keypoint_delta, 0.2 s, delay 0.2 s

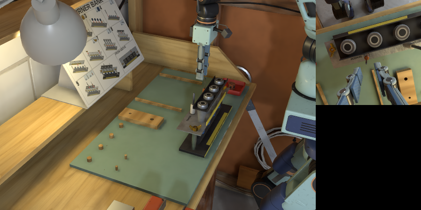R 168 633 1243, 0 100 0, -41 0 -91, 29. Base. Camera 835, 1 53 85, 100 -2 0

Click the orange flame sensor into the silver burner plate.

R466452515525500553478500448 B500500500
